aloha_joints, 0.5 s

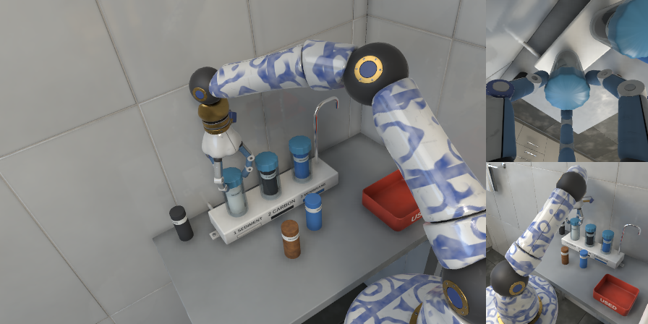R joints 15 48 53 73 -38 76 -157, 594 138 169, 1 -1 -100, -97 -25 0, 54, tips 0 -35 146, 31 18 147, -31 17 147. Torso joints 521. Base. Camera -49 367 756, 72 -30 -63, -50 -85 -15
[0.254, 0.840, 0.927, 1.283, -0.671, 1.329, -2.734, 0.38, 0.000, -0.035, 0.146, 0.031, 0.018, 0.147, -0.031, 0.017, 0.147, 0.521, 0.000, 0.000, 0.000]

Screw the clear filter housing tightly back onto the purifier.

[0.192, 0.795, 0.796, 1.274, -0.567, 1.300, -2.179, 0.25, 0.000, 0.000, 0.130, -0.012, -0.007, 0.118, 0.011, -0.006, 0.119, 0.521, 0.000, 0.000, 0.000]
